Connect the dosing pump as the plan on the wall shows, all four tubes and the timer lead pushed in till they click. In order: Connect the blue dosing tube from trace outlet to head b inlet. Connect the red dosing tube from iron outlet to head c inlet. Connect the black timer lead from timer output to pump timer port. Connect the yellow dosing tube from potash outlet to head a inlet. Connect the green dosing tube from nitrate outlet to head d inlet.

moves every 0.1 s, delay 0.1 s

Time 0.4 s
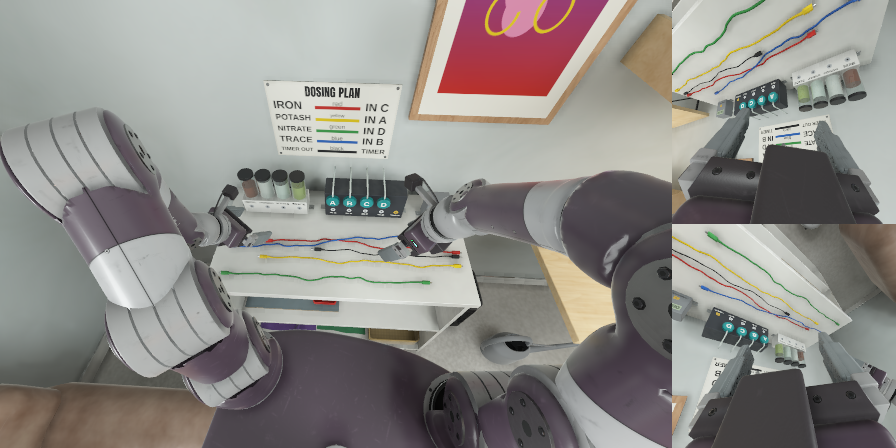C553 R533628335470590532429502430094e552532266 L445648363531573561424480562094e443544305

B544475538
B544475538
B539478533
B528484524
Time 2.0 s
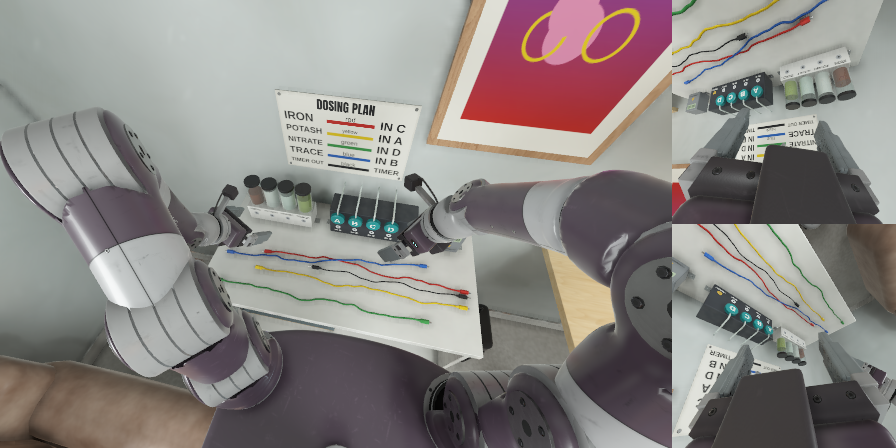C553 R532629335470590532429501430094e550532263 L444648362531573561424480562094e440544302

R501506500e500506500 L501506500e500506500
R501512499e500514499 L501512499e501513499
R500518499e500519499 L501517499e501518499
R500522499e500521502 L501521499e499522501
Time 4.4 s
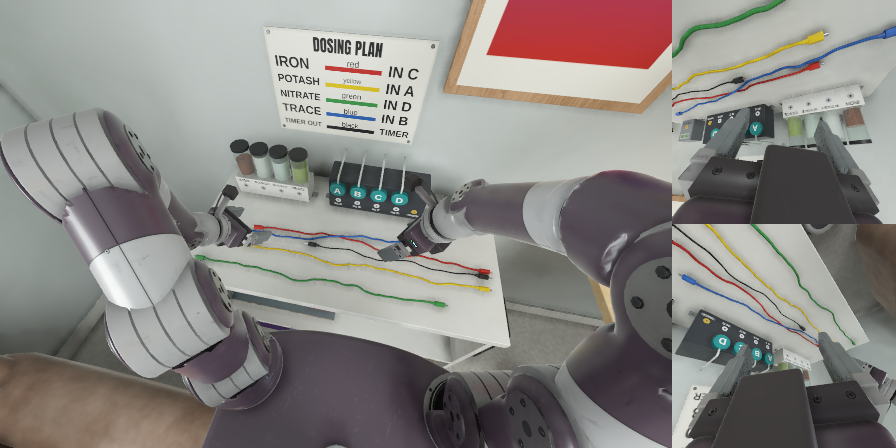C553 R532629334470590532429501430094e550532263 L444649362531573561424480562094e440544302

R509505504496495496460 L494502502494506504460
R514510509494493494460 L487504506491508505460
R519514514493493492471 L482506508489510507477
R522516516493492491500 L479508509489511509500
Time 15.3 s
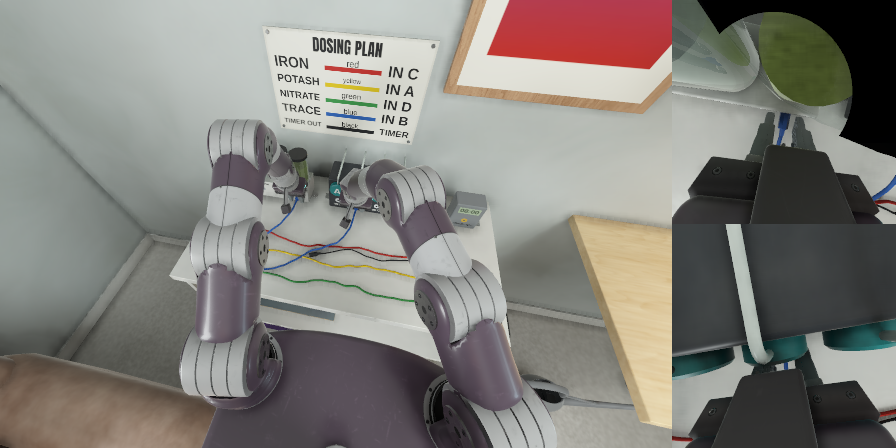C554 R515678399508590542598501480028e527581324 L467677410508593535598500479028e460572343

R498494488 L499494492500499500500
R497489479500503500500 L498489486500497500500
R500484476500508500500 L496486482500491500500
R505482477500514500500 L494485483500485500500
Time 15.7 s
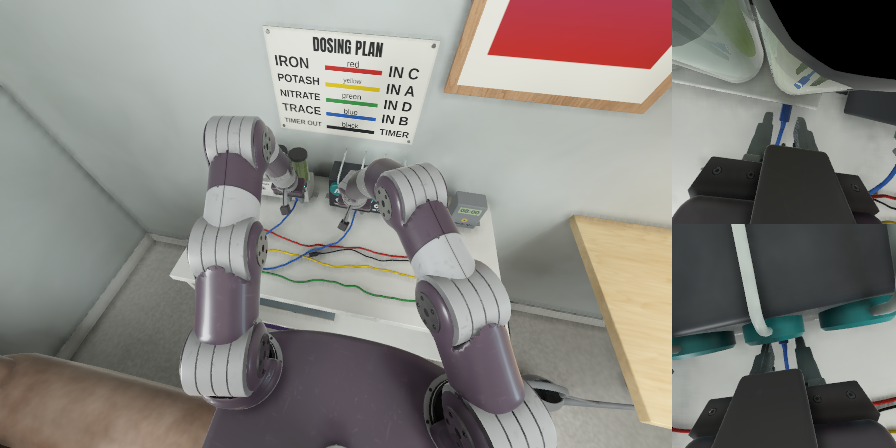C554 R514675393510590542597501475032e526575319 L466674406506593536599500483032e460567339

R514485483500517500500 L492487491500483501500
R523489490500518500500 L491490500500482501500
R530493494499518500500 L491494504500481500500
R532495493499518500500 L490497503500481500500
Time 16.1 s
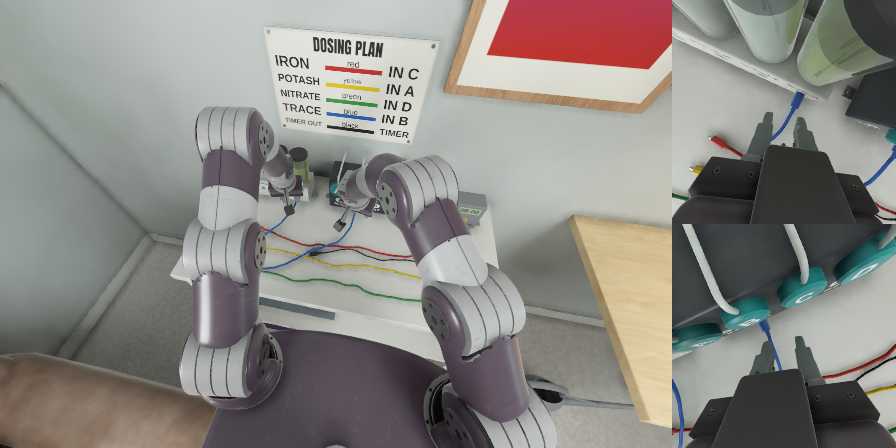C554 R519670388519590539589501455032e527570318 L462670403498593537600500506032e461563338

R531497487500518499500 L488498497500481501500
R529497481500518499500 L487498491501481501500
R529496479500518500500 L486498487501482501500
R529497478500517500500 L486498486500482501500
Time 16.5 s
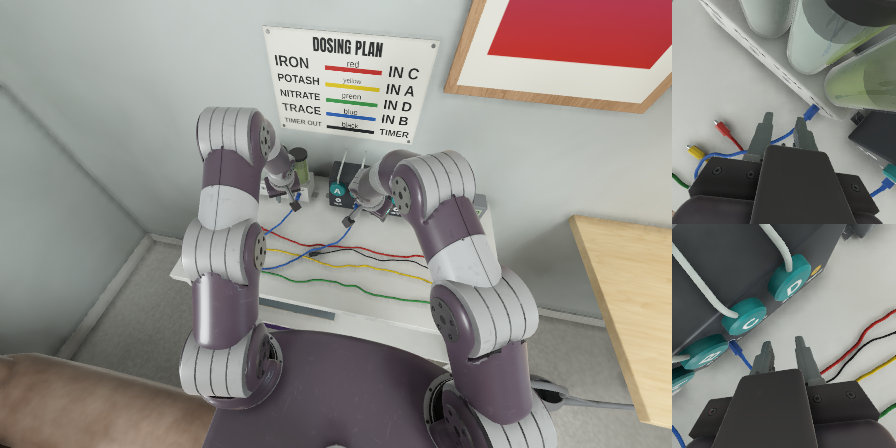C554 R534668381529590531571501430032e532566316 L456669402487593534593500537032e461563336

R529498479499517500500e509491500 L487499487500481500500e500500498
R529498479499518500500e505495502 L487499488501481500500e499498500
R528498479500518499500 L487499487500481501500
R528497479500517499500 L487499486500481501500
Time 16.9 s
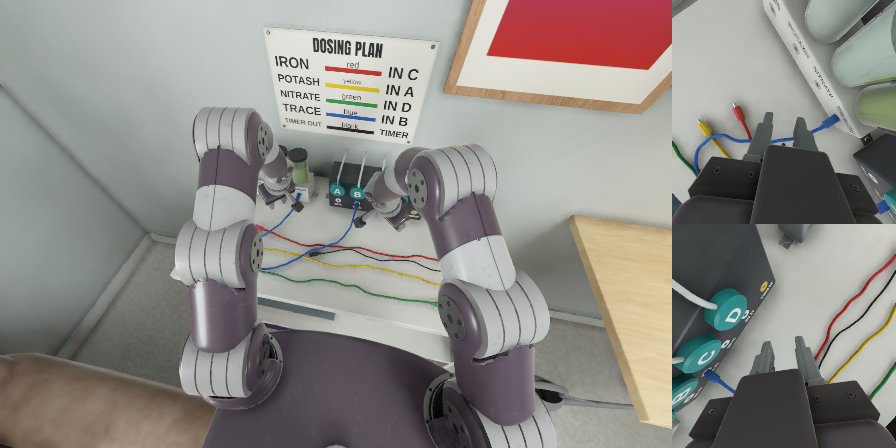C554 R545668374536591523553501415032e536564315 L451670397479593531581499559032e460563336

R528497479500517500500 L487499486500482501500
R528497479499518500500 L487499486500482501500
R528497480499518500500 L487500486500481501500
R528497480500518500500 L487501486500481501500
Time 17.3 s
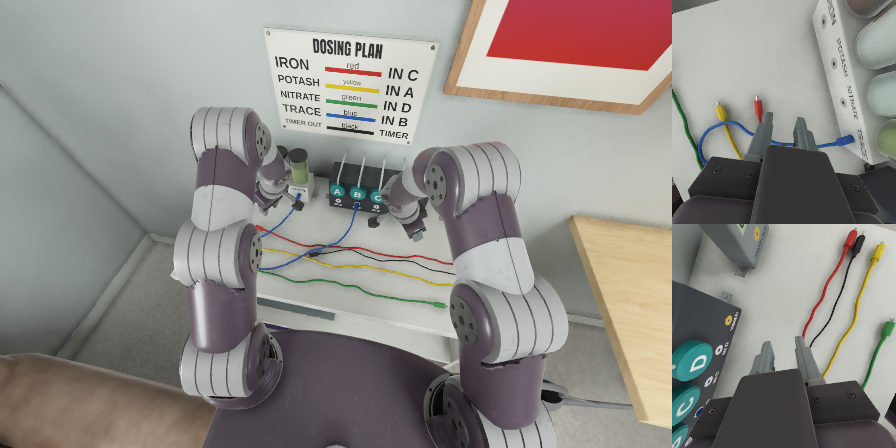C554 R557668365541591512528500404032e541562314 L444670392470593523561500579032e460563336

R528498480500518499500 L488504486500482500500
R527497481500517499500 L489509487500482500500
R524497482500517500500 L491515490500482501500
R521498484499517500500 L494519492500482501500
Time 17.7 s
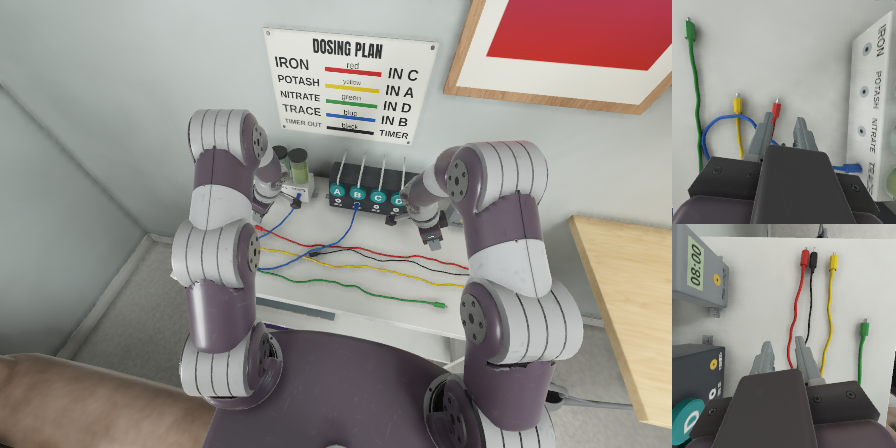C554 R570667357543590501501501400032e547560313 L439672386465593514536500593032e458564337

R515499490499514500500 L497516494500485501500
R509499494500511500500 L499511497500489501500
R504499497500506499500 L501505498501494500500
L501500498
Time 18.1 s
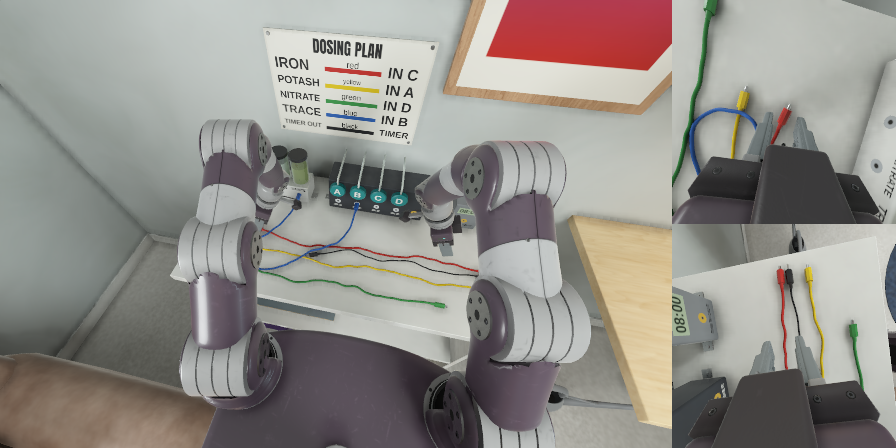C554 R577666352541591491478500402032e552560313 L437680384461592504512500599032e458571341

R500499499500500500500
hold
hold
hold
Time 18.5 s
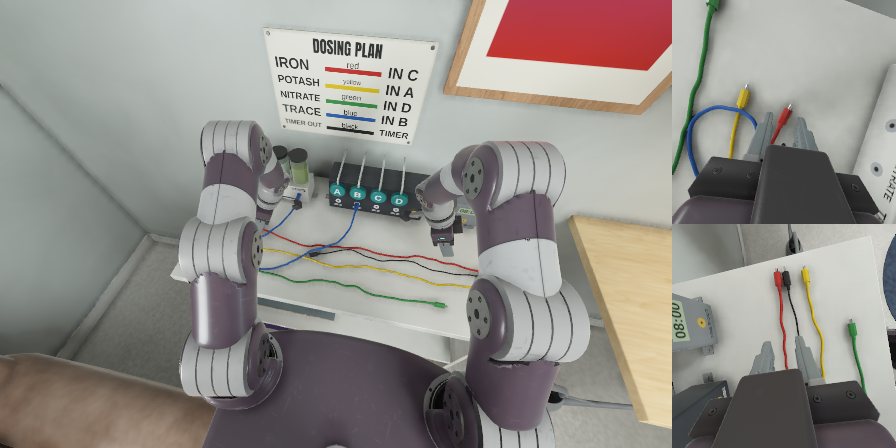C554 R577666352542590490478500403032e552560313 L437680384462592505512500599032e458571341

hold
L500499500
hold
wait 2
L500499499500505500500
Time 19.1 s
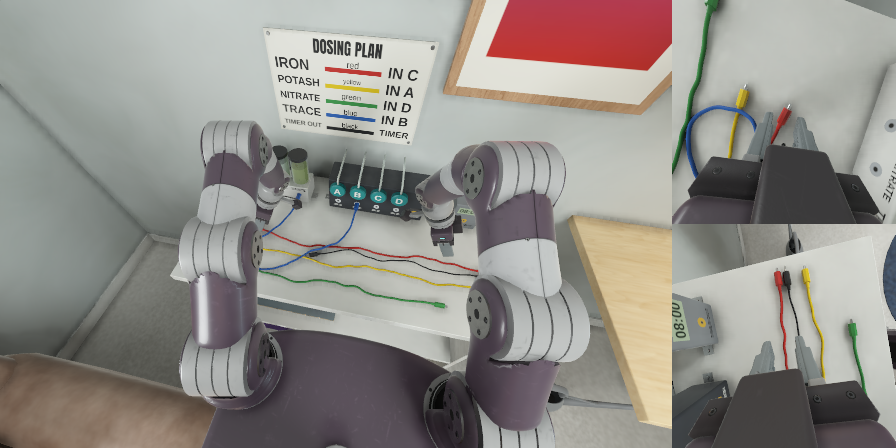C554 R577666352542590490478500403032e552560313 L437680384462592505512500599032e458571341

L499499499500511500500
L499499499500515500500
L499501499500517500500
L499508499499513500500
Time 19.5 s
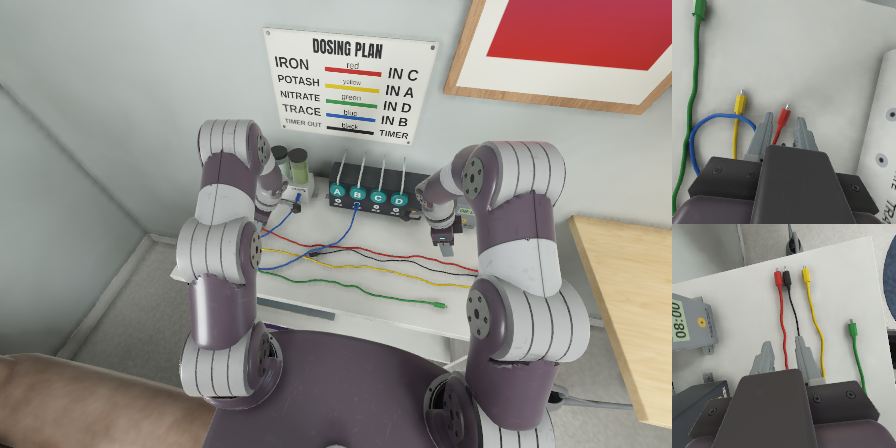C554 R577666352542590490478500403032e552560313 L436680385463592511529500596032e457570340

L499513499500507500500
R500499499 L500513499
L501509499500501500496
L500504499
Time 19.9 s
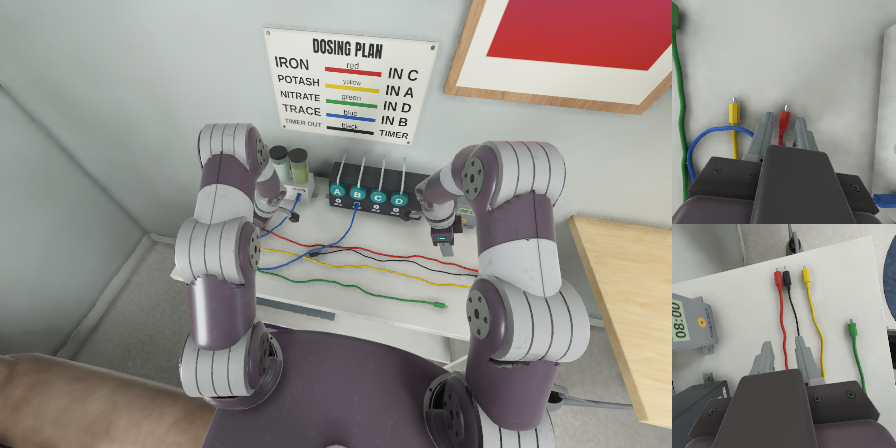C554 R577666352542590490478500403032e552560313 L436686385464592514538501592032e457574341

L500501499
L500501499500499500473
hold
L500501498500500500500
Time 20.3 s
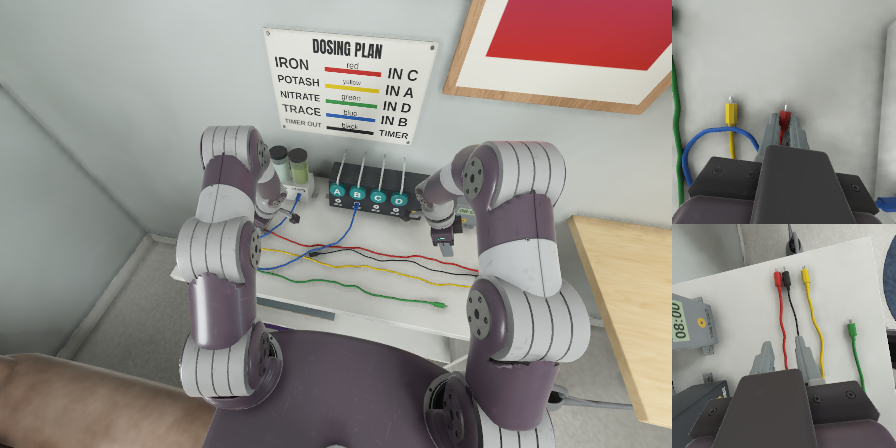C554 R577666352542590490478500403032e552560313 L436686385464592514538501592014e457574342

hold
hold
hold
R503503499 L498493499
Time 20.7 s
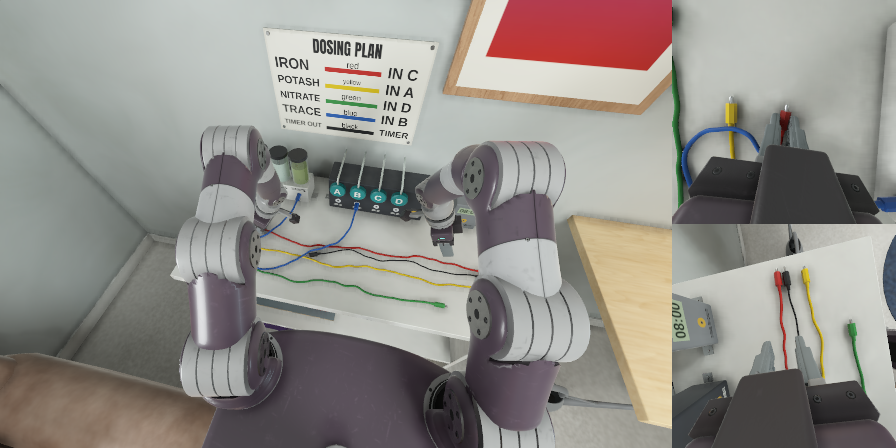C554 R577666352542590490478500403032e552560313 L436686385464592515539500592014e457574341

R506508498 L494486500
R510515497 L481482503
R514521496 L466484506
R514523496 L456489509
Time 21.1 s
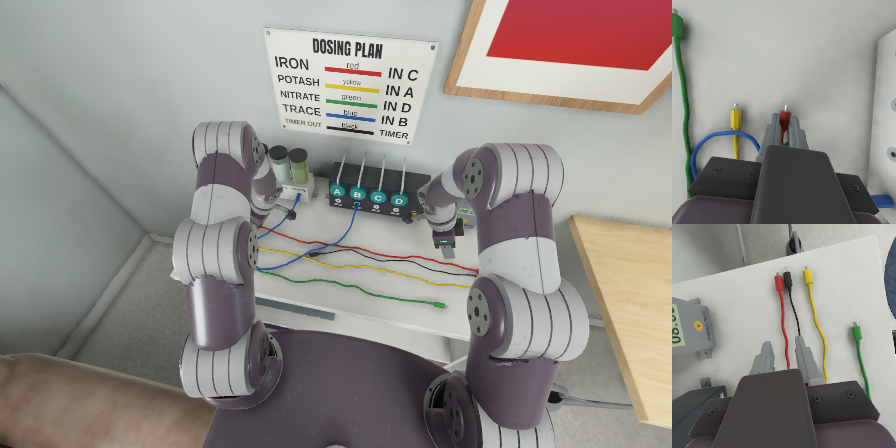C554 R579670352542590490478500403032e553563315 L432682386464592514539501592014e454571340

R513521497 L454494509
R509516498 L464497507
R505511498 L478499504501500500500
R503504498 L490498501
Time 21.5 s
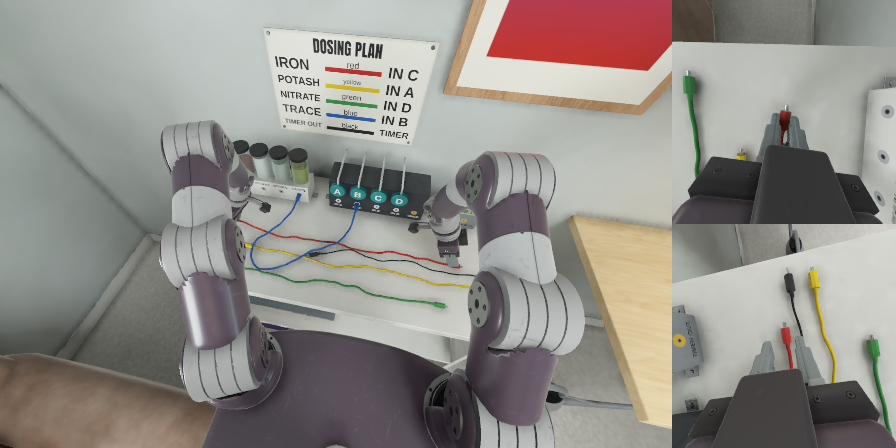C554 R585680350542590490478499403032e557569318 L414679390465592514538501592014e443571339

hold
L501499499
hold
hold
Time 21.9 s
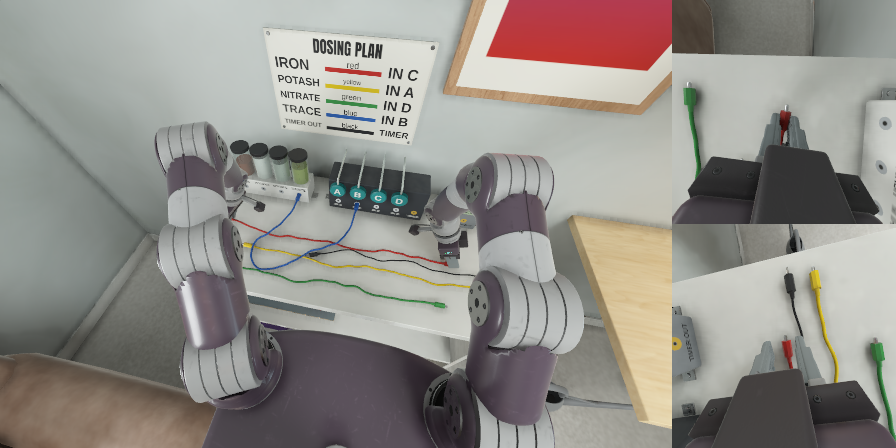C554 R585681350542590490478500403032e558570319 L411679390465592515538500592014e441572340

hold
R496508500500501500497
R492515500500502499500
R495515499501502499500
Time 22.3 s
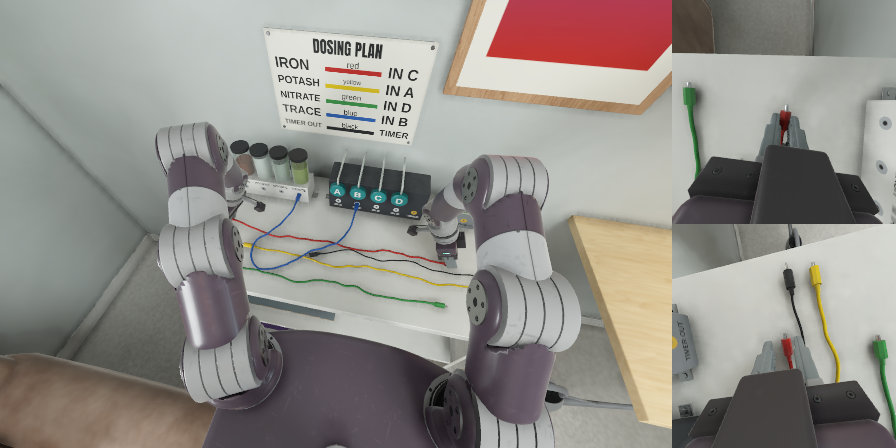C554 R583684351542590489476500403029e556573321 L411679390465592515538500592014e441572340

R499510499
R500505499
R500502498
R500502498500500501471
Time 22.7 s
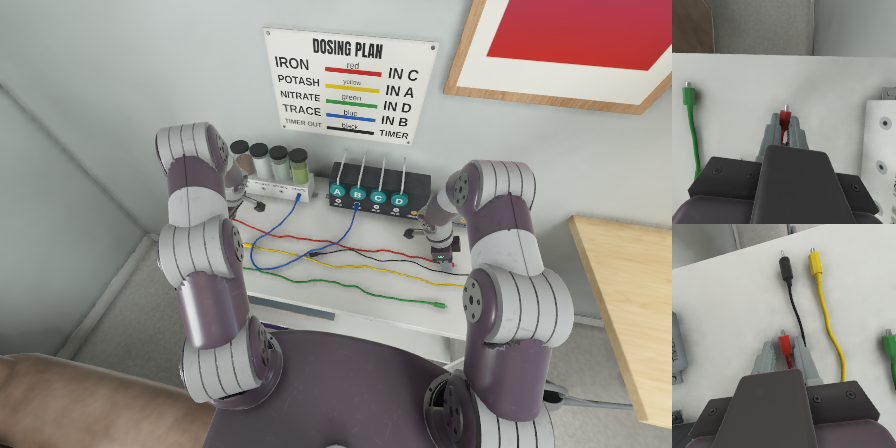C554 R583687351542590490475501403029e556575322 L411679390465592515538500592014e441572340

hold
hold
hold
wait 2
R501491501501497500500 L501493501500504500500
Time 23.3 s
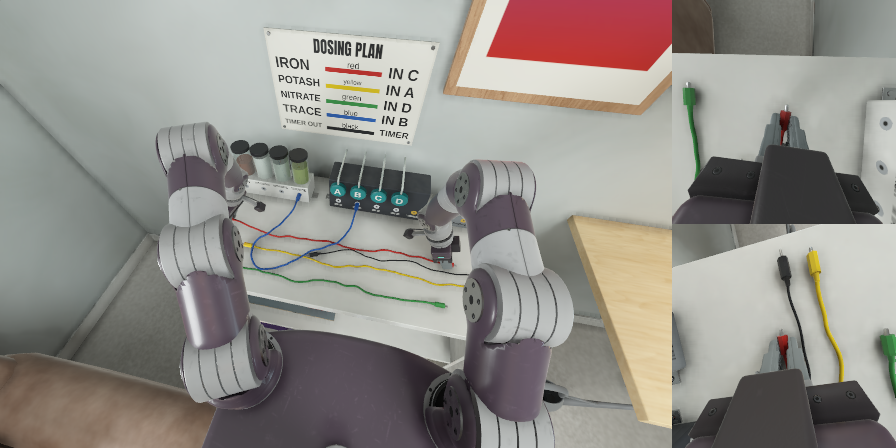C554 R583687351542590489475500403013e556575322 L412679391465592515538500592014e442572340

R500480502501493500500 L502487504500509500500
R494471504500488500500 L502482506500512500500
R487468508499484499500 L501481507500515500500
R480472513499482499500 L501484509500516500500
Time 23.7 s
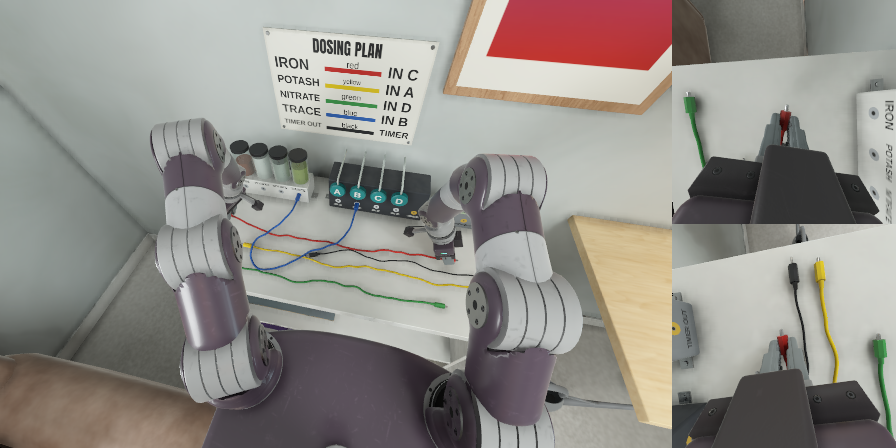C554 R581678352543590496489501401013e553566316 L412673393467592519552500586014e441567337

R476480517500481500500 L502488511500516500500
R475489519500481501500 L503493511501516500500
R475495519500481501500 L503497510501515500500
R475498518500481500500 L503498510500516499500
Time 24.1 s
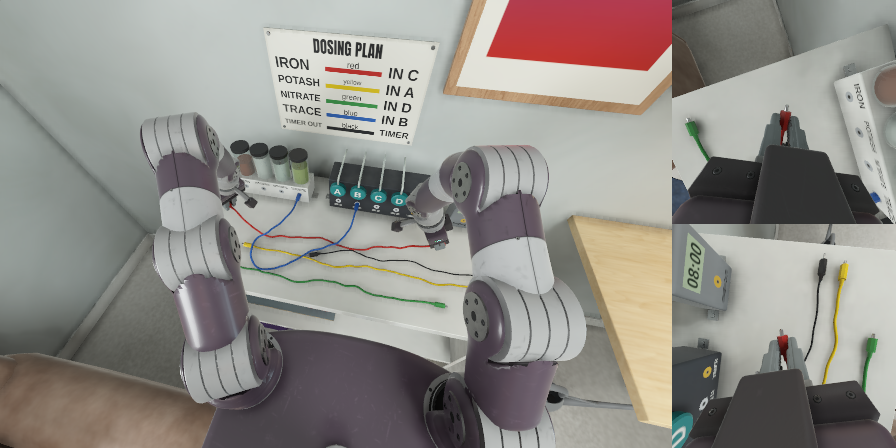C554 R572671359543590507515500401013e548563314 L413670397472592526569501572014e441566336

R474499518500481500500 L503498510500516499500
R474499518500481500500 L503499510501516500500
R474499518501481501500 L503499510501516500500
R474500517501482501500 L503498509500516500500
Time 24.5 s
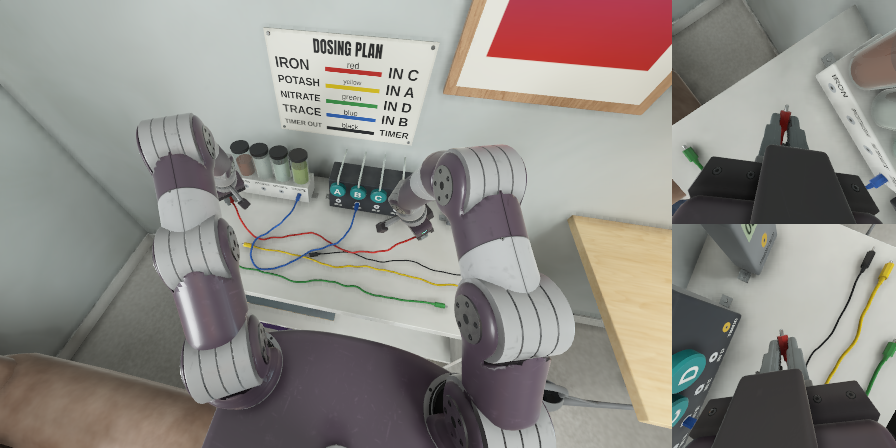C554 R560670368540590518543499410013e543563315 L414669402479592532584500554014e439567337

R474499517500481500500 L504498509500516500500
R474499518500481500500 L504499510500516500500
R474500517500481501500 L504499509500516499500
R473500517501481501500 L503499509501516499500
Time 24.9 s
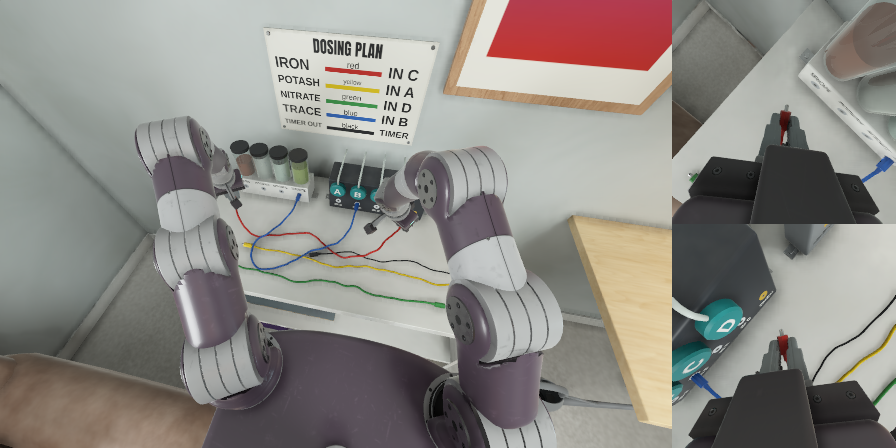C554 R546671377532590530570499428013e537565316 L415669407489592536596500529014e436569338

R473500517501481501500 L503500509501517500500
R475503517500481500500 L503503509501517500500
R477508516500481500500 L504508508500516500500
R483513514501481501500 L504512508500516500500
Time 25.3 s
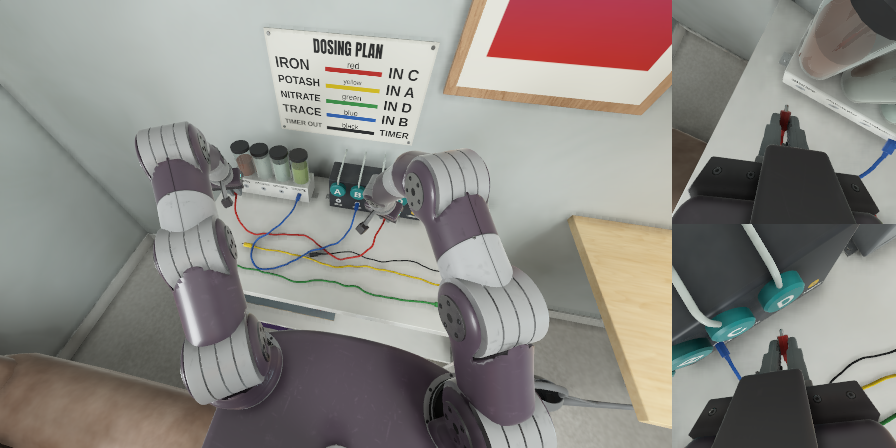C554 R534672385522590538588499452013e534569318 L416671412499592538600500504014e434574340

R489516511501482501500 L504515506501516500500
R494513507500485501500 L503513503501513500500
R498509502500488500500 L502508501501510500500
R501504500501493500500 L501502500
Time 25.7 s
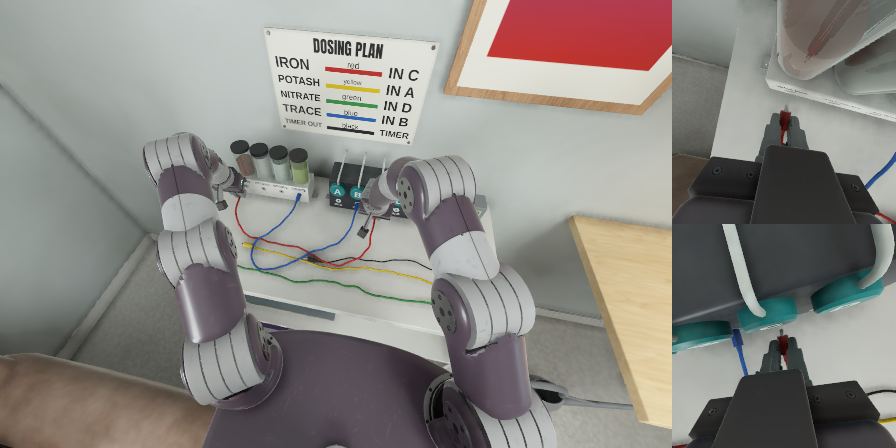C554 R529678390511590542597500475013e535574321 L418677414507592538598500482014e431581342

R501501498 L501500499500502500500
hold
hold
R502500502499500501500 L501498502
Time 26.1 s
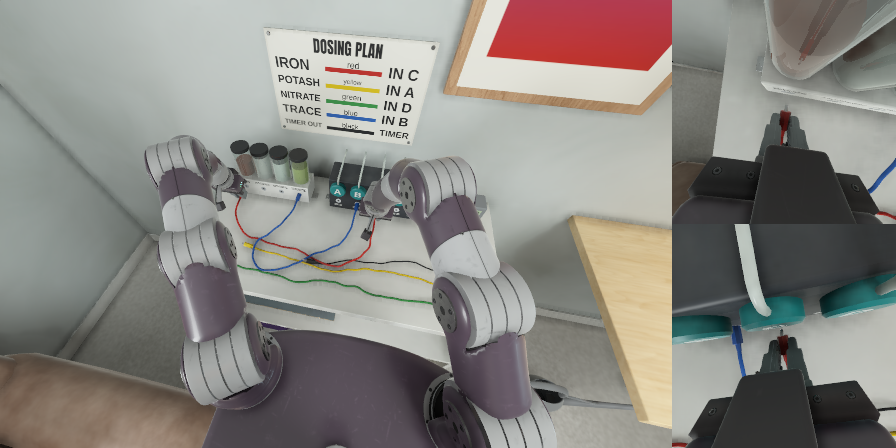C554 R529679390509590543598500479013e535574321 L418678415508592538598500479014e431581342

R503500505 L501498505
R503499506 L501499507
R503499506 L502499506
R503498507500501500500 L502498507
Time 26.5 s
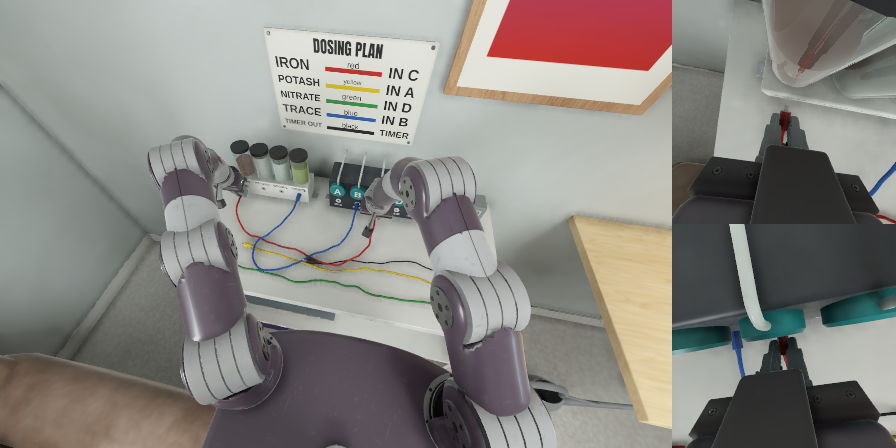C554 R530679392509590542598500480013e536575322 L418678417508592537598500479014e431583343

R503498508 L502498508
R503498511 L503498510
R504498515 L504497515
R505498517 L504497516
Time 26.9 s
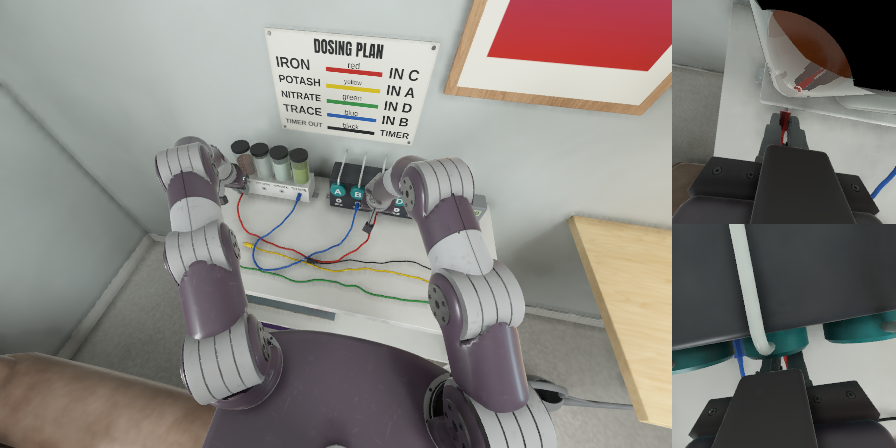C553 R531679396509591540598500479013e537578326 L419678422509593536598499479014e433588347

R505498518 L504497517
hold
L503497513504499500500
hold
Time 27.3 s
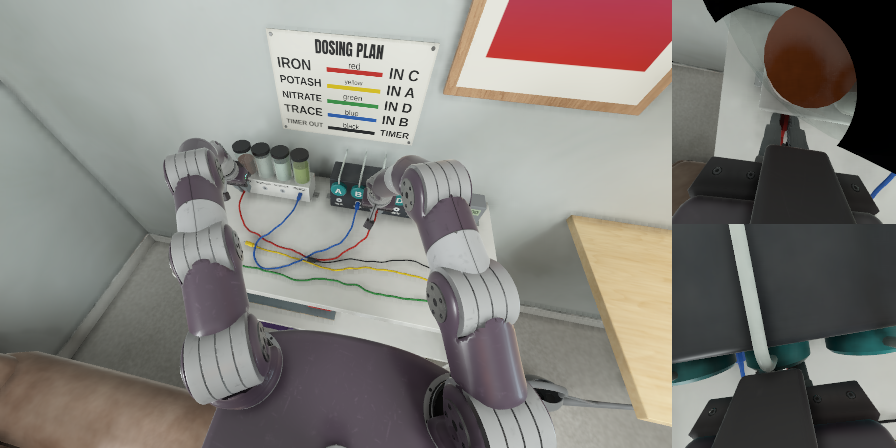C553 R532679399509591539598500479013e538579328 L420678424508593535598499479014e434590349

hold
R502498506 L502497506
R501499500 L501498500
R501499498 L500498498
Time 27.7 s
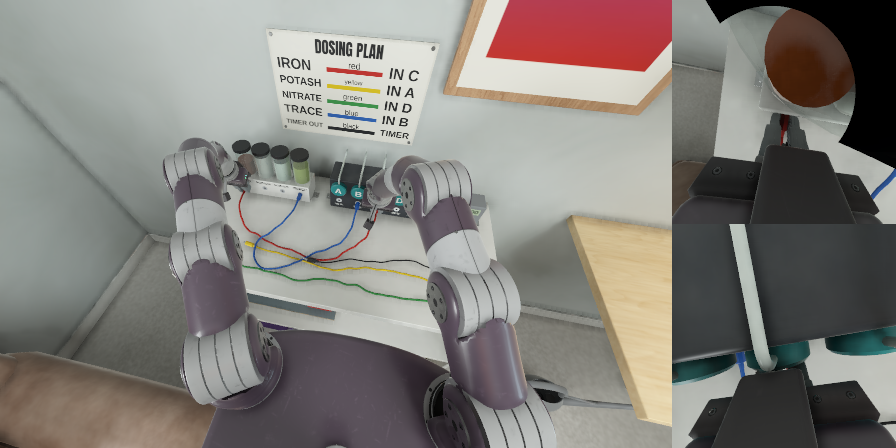C553 R532679398509591540598500479013e538578327 L420678423508593536598499480014e433589348

R501499497501500500515 L501498497502500500514
R501499497
hold
L500497498500500500500
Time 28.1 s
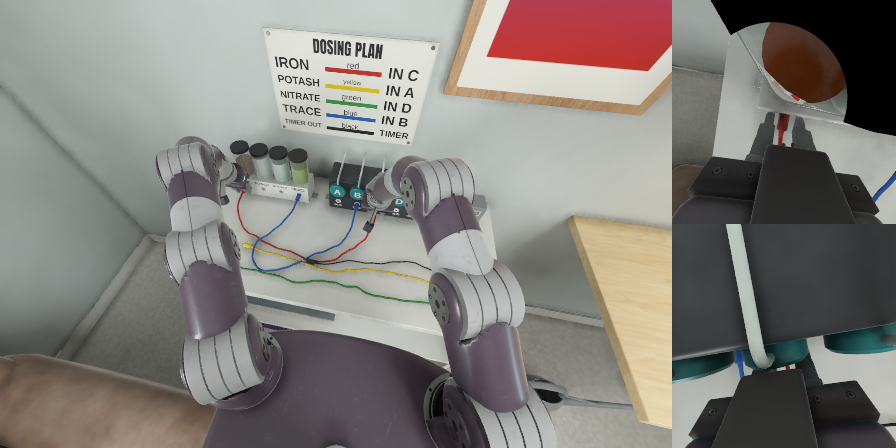C554 R531680396508591542598500479028e537577324 L419678421508592538598500480028e432586344

R500497497500501500504 L499497497500500500504
R499494492 L499494491500499500500
R498490485500503500500 L499489485500497500500
R502486480500509500500 L501484482500491500500
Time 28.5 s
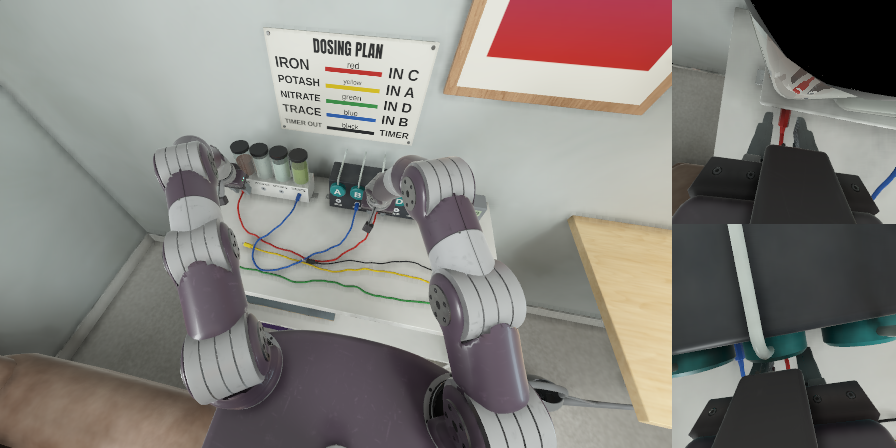C554 R531678394509590542598500479032e536575323 L418677419508592538598500480032e432584343

R508484481499514500500 L506482481500486500500
R519487486499517500500 L520484485500483500500
R530491490499518500500 L533488490499481501500
R537495490499518501500 L541492489499481501500
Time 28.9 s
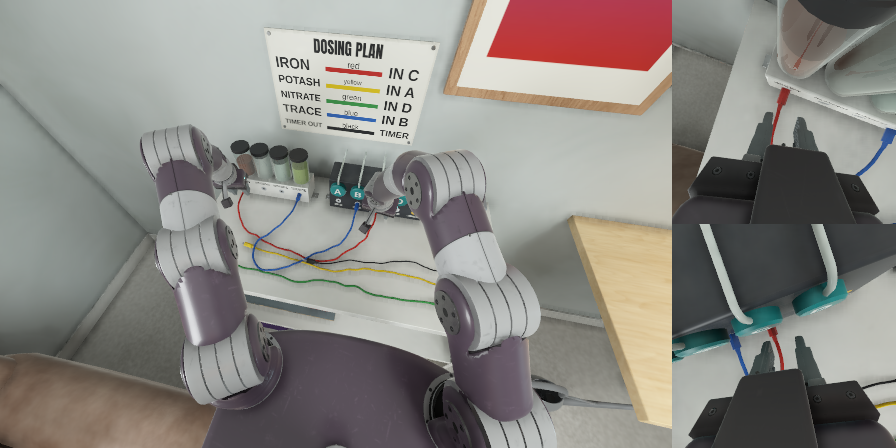C554 R536672387518591538591500458032e538568319 L424670412499592539600500503032e440570339

R538498487499518501500 L544494485500481500500
R537498481499518500500 L542496478500481500500
R535499475499517499500 L540497473500482500500
R534499473499517500500 L540497471500482500500
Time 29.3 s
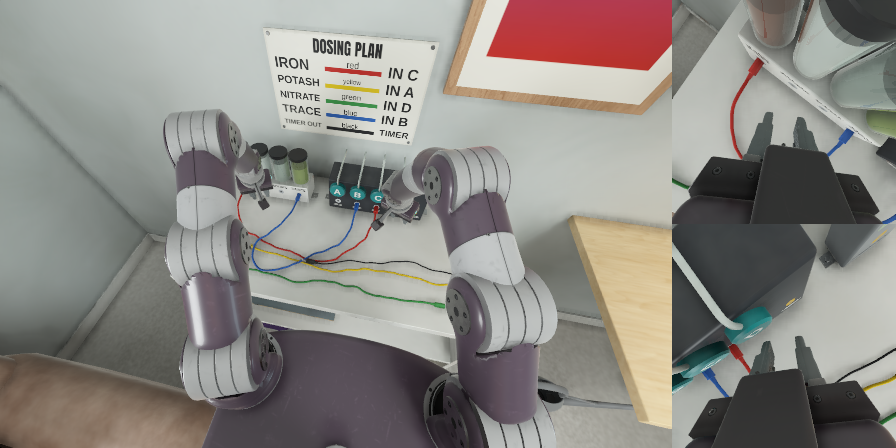C554 R552671381526591531576500435032e543565317 L442668404488592538595500531032e454563336

R535499473499518500500e515492497 L541497470499481500500e532491490
R536499473499518500500e515493497 L542497470499480500500e533493490
R535500473499518500500e516495496 L542498470500481500500e533495490
R535500472499518500500e517495496 L542498469500481500500e532497489
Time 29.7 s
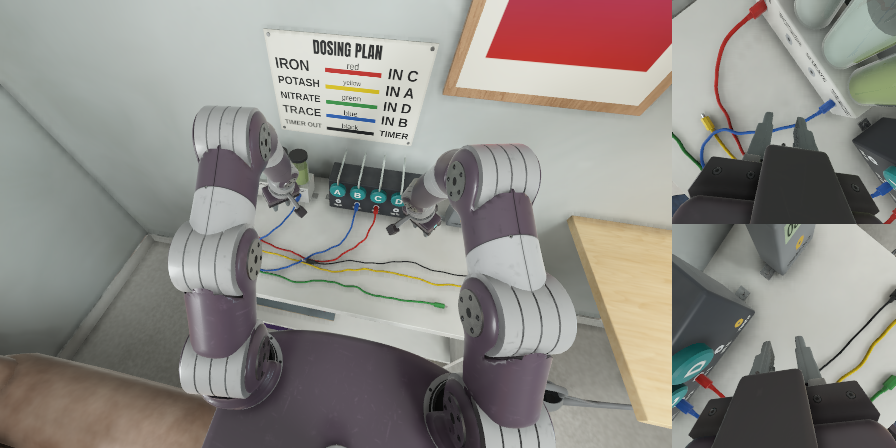C554 R566671371532592523558500419032e549563315 L458668393479592533584500554032e464560332

R535499472499518500500 L541497469500481500500e532498490
R535500472499518501500 L541498469499481500500e531500491
R534500472500518501500 L542498469499480500500e531502490
R534499473500518500500 L542498469499480500500e530503490
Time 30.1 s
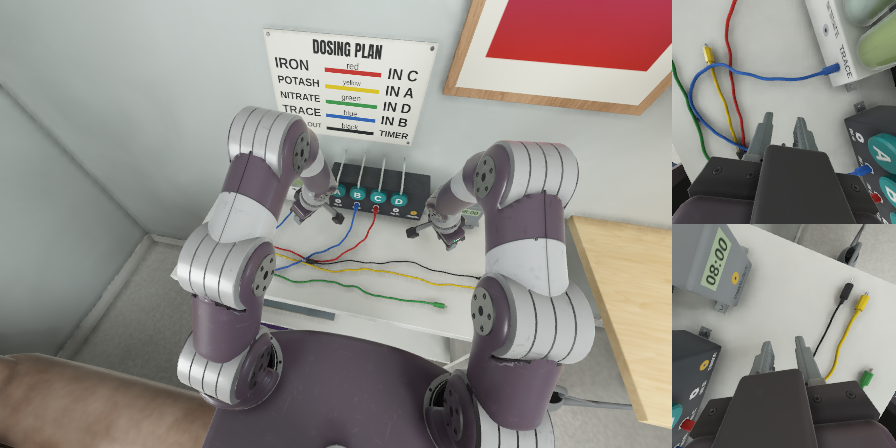C554 R581672359536593512534500406032e557560313 L476667380470592527566499575032e478558327

R533500472499518500500 L542498469499481500500e529504490
R532505473499518500500 L542498469499481500500e528505491
R529510476500518500500 L542498470499481500500
R523515481500518500500 L539498472500481499500
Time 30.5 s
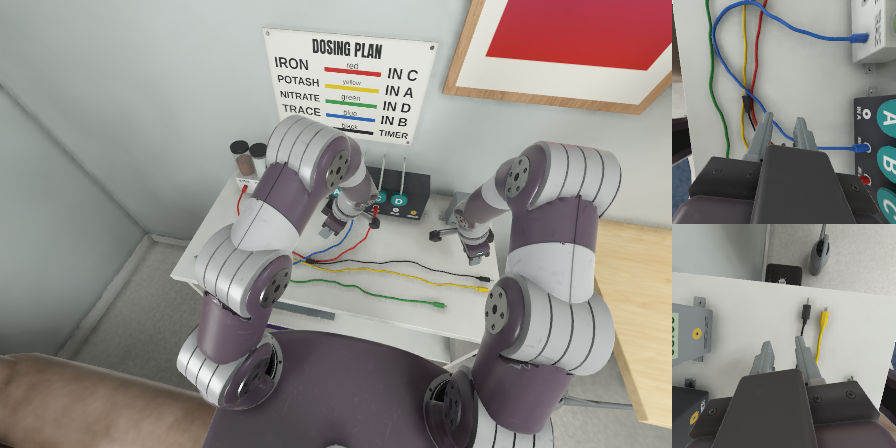C554 R598673346537593501503500400032e568561311 L497665365463591516538500593032e494560320

R515518486500518500500 L533499475500481499500
R507516491500515500500 L523499482499483499500
R502511496500511500500 L514500488499487499500
R499505498500506500500 L506500493499492499500
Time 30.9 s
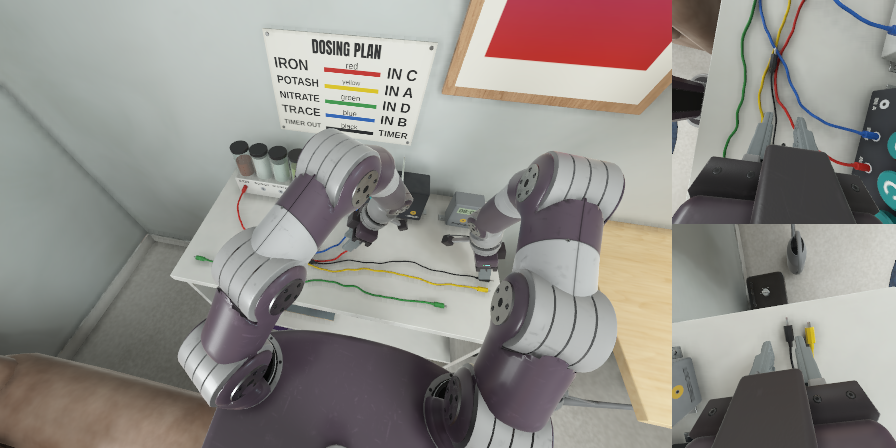C554 R604681341535593492478500402032e572567313 L509665355460592506513499599032e499562318

R498500499500502499500
hold
R499498500500500500500
hold
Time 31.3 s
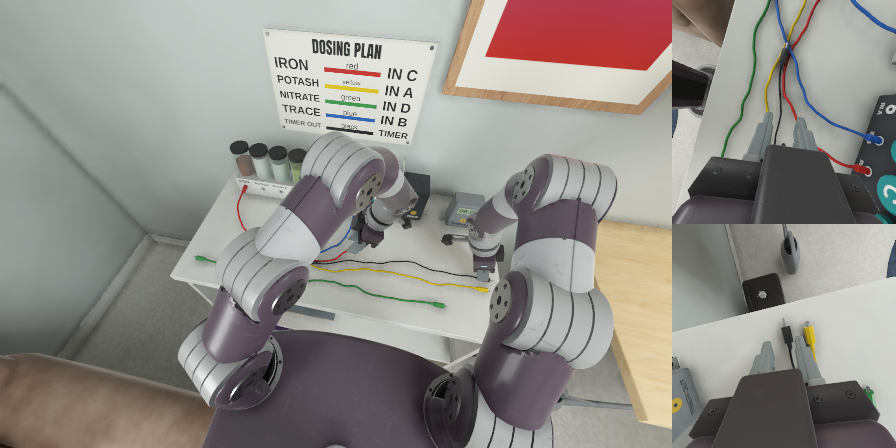C554 R604682341535593490474499403032e572567314 L510665354461592504508500600032e500563318

hold
R499499499
hold
R498499499
L498499499
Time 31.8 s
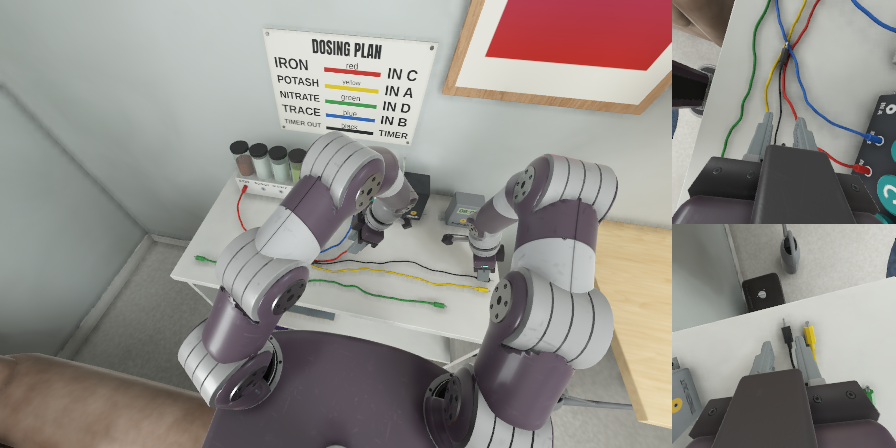C554 R604682341535593490474499403032e572567314 L510665354461592503508500600032e500563318

hold
hold
hold
R502499496500497500500
R504501494501494500500
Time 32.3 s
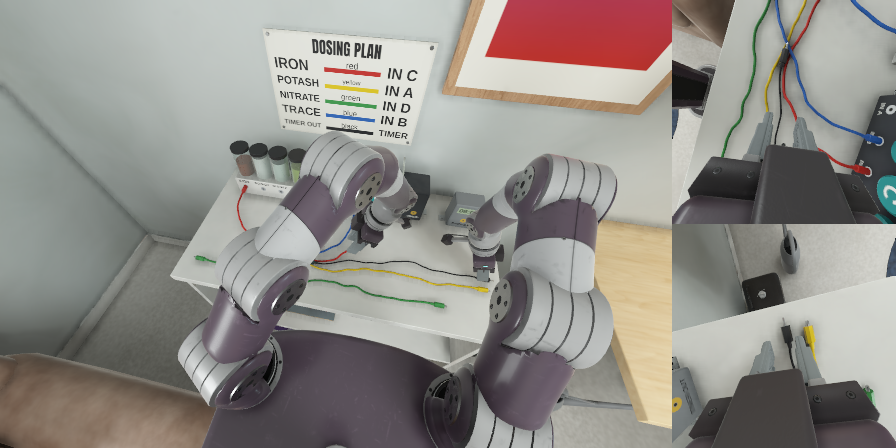C554 R604682340535593491476499403032e572567313 L510665354461592503508500600032e500563318

R504507494501494500500
R502513495500496500500
R501513497500498499500
R500508499500499499496
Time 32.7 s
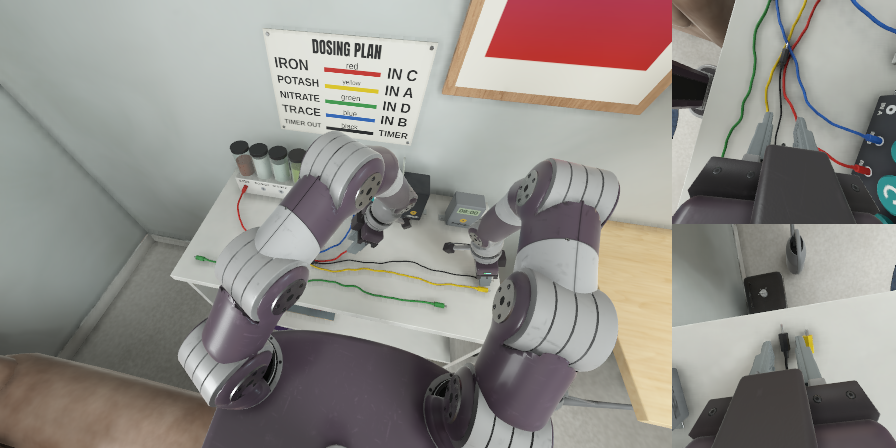C553 R605686339535593493482500402032e574569314 L510665354461592503508500600032e500563318

R499503500
R498501499
hold
hold
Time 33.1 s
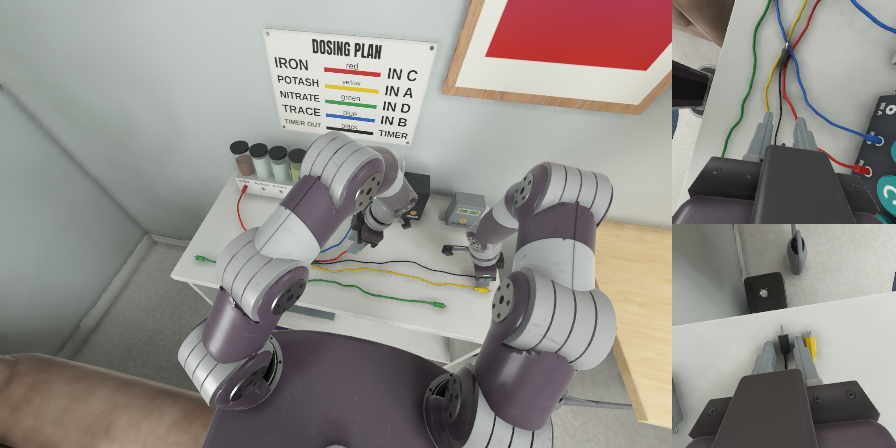C553 R606688339536593494483500401028e574571314 L510665354461592504508500600032e500563318

R499501499500500500472
hold
hold
hold
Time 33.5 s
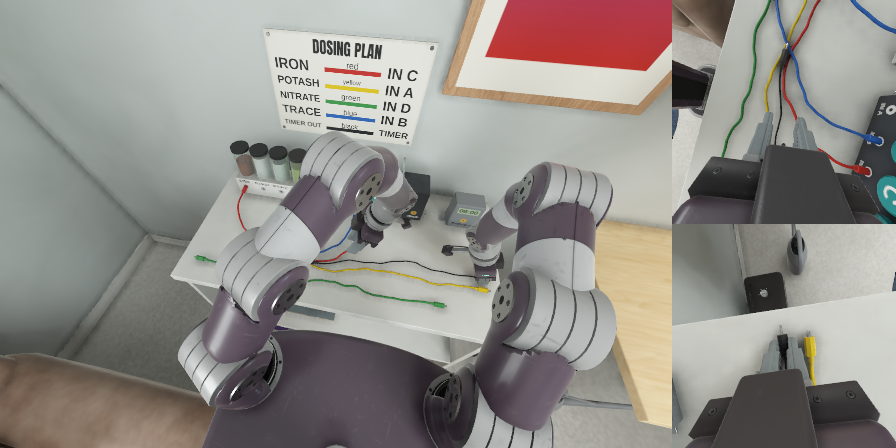C553 R606688339536593494483500401013e574571314 L510665354461592503508500600032e500563319

hold
hold
R500495500500499500500 L499502499
R502488501500498500500 L499504499
R510483506500495500500 L499507499500499500500
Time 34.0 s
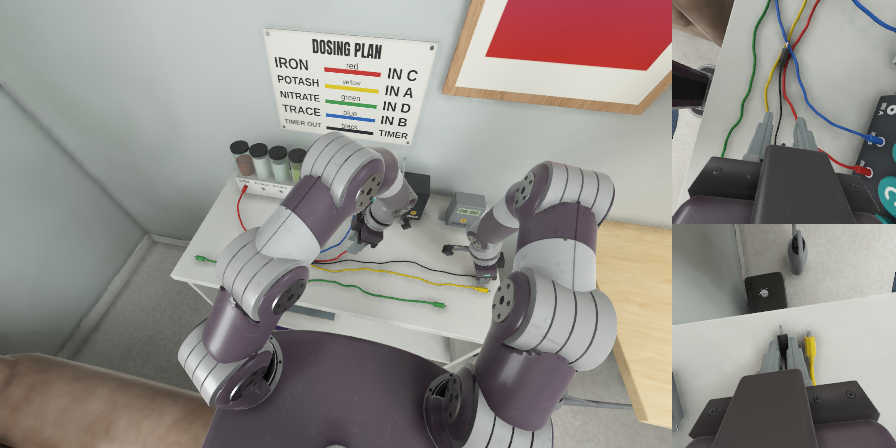C554 R606685339536593494484500401013e574569313 L510666354461592503508500600032e500563318

R518483510500493500500 L498510498
R526488516500492500500 L498513498500499500500
R532492520500492500500 L499514499500498500500
R535496521501492499500 L499513499
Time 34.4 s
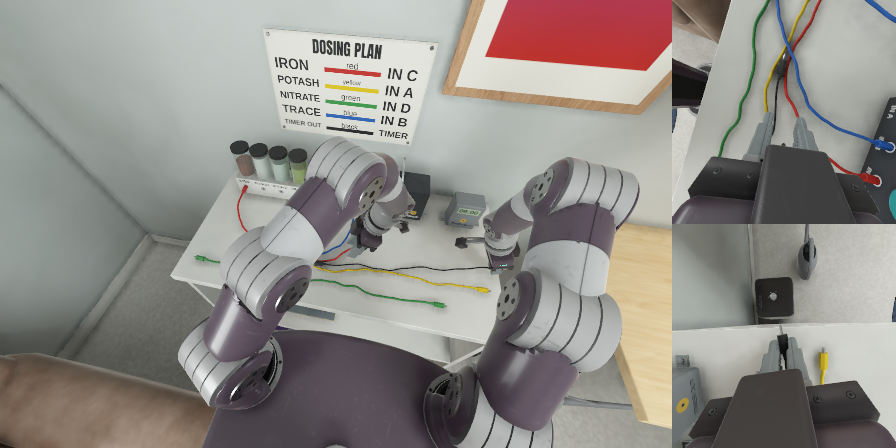C553 R615681345536593497495499400013e577568312 L510671354460592502506500600032e501566320

R534497521501491499500 L499513499
R530497519501491499500 L499511498500499499500
R526498516501492499500 L498510498
R518498511501493499500 L498507498500499500500
